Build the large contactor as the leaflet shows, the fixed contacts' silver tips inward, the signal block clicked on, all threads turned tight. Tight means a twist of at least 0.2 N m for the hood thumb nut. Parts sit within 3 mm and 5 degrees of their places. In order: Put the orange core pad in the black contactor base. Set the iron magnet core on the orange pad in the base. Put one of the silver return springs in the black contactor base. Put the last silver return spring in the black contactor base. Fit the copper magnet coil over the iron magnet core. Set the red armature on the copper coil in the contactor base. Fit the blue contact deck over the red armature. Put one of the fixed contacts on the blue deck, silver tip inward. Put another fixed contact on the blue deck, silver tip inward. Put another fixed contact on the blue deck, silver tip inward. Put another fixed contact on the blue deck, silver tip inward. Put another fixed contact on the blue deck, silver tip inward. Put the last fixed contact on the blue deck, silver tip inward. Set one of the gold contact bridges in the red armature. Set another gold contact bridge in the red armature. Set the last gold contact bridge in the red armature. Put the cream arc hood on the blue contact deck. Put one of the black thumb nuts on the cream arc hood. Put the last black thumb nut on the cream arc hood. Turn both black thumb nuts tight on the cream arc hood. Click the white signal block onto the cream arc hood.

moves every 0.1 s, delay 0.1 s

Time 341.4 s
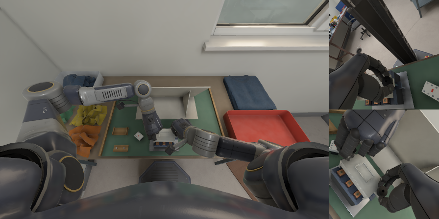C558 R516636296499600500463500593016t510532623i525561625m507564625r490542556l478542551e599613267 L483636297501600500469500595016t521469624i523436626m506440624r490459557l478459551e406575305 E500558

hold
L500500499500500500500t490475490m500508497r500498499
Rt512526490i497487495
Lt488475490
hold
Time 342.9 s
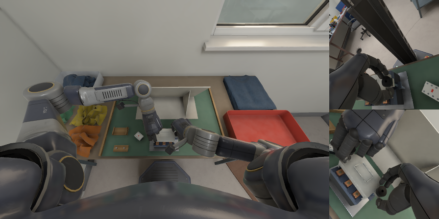C558 R516636297500600500463500593032t514523624i524570625m507570625r490540561l479540555e599613267 L483636297501600500469500595032t517477624i523429626m506430625r490458560l478460554e406575305 E500558

Rt501500500r500500502 Lt498500500r500501505
Rl501500504 Ll501500504
Rr500500502l500500502 Ll500500502
Rr500500502 Lr500500501
Rr500500502
R500500499500496500500t500501500i499500500r500500502 L500500499500496500500t500499500i500501500m500501500
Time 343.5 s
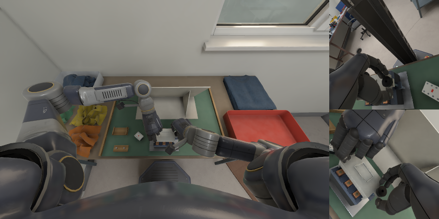C558 R516636297500600500463500593032t515523624i524570625m507570625r490540564l479539559e599613267 L483636297501600500469500595032t515477624i523429626m506430625r490460565l478461559e406575305 E500558

R500500499500480500500 L499500498500480501500m500501500
R500500499500464500500 L498500498500464501500m499500500e470502475
R500499499500457500500 L498499498501458500500m500499500
R499499499500461500500t500504500i500496500m500496500 L499499498501462500500t500496500i501506500m500505500e470500470
R499498500500477501500 L500499499500478499500m500505500
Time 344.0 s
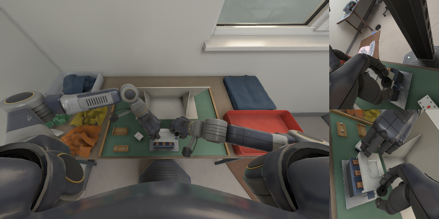C558 R516636297501600500417501556030t515525624i523570625m507569625r490540566l479539559e615590272 L483636297499600501421499561029t515476624i523431626m506431625r490460566l478461559e392576293 E500558

Rt500504500i500496500m500496500 L500499500500493499500t500496500i500506500m500505500
Rt500504500i500496500m500496500 L500499500500499500500t500496500i500506500m500505500
Rt500504500i500496500m500496500 L500500499i500506500m500505500
Rt500499500i500496500m500496500 L500500499t500499499i500502499m500501499
Rt500501500i500499500m499500500 Lt501489497i498506498m500505498r500500499l500500499
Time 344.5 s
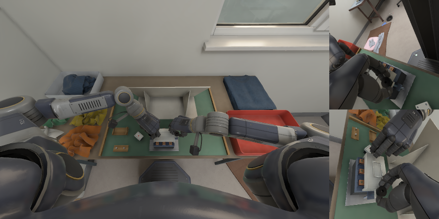C558 R516636297500600500413500550021t515528625i524564626m507564625r490540566l479539559e616587273 L483636297500600500417500556020t515473625i525438626m506437626r490460566l478461559e391576291 E500558

Rt501512497i499495499m499495498r500500499l500500499 Lt502478493i498510496m500509496r500500497l501500497
Rt502523493i499491497m499491496r500500497l501500497 Lt502474491i498513495m499512495
Rt503527490i498488496m500489495 Li498513495r500500497
R500500499501503500500r500500497 L500499499500503500500t502475491i497514495m499513494r500500497l501499497
R500500499501513500500t503526490i498487495m500488495r500500497l501501497 L500499499500513500500
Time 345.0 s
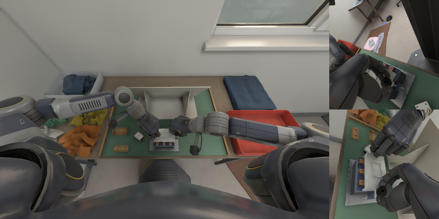C558 R516636297500600500414500552017t515531624i523563625m506563625r490540563l479539557e616588272 L483636297500600500418500558017t516470624i524439625m505437625r490460562l479461556e391576291 E500558

R499500499500524500500 L501500500500524500500r500500497e517498520
R500500500500528500500r500500497 L501500500500528500500t501475491r500500497l500500498
R500499500500529500500t507526490i498488496r500500497l500500498 L500499499500529500500
R500499500500529500500 L500499499500529500500t497475491m501510496r500499498l500500498e524498521
R500499499501526500500 L499500499500526501500
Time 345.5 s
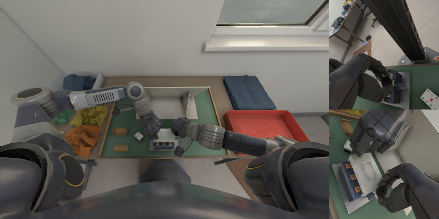C558 R516636297499600500450500587016t509531623i524562625m506562625r490540558l479540553e604608268 L483636297500600500457500590015t522469624i523438626m505440624r491460558l479460553e402575302 E500558

R499499499501516499500t512526490r500501498l500501498 L499500498500515501500t492476490i498516494r499499499l500499499
L498500498500505500500
Rt515525491i497487496m499488495 Lt489476490r499499499
Rr499501499l500501499
Rt516526491r499502499 Lt490476491i498513496r500499499l500499499
